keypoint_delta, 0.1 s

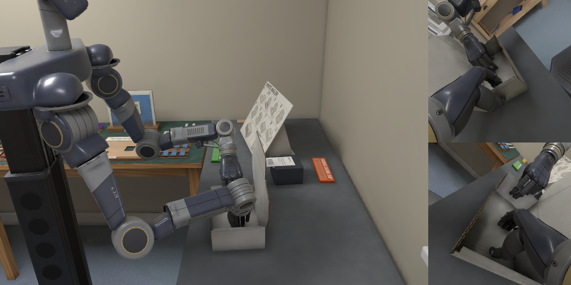R 31 732 965, 1 100 1, -2 -1 100, 58, tips 15 10 124, 21 83 125, 4 82 125, -12 83 122, -28 86 109. L 14 701 1135, 3 100 -7, -5 7 100, 14, tips 15 -34 122, 23 -63 124, 6 -64 123, -10 -44 55, -22 -42 51. Base. Camera 749, -2 40 92, 100 5 0

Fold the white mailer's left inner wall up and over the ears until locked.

R499518497497501508497499499t500501501i500498500m500499500r500500500l500500500 L502520500496500490495502518t502487496i499507498m500506497r500501501l500500500 B500500500
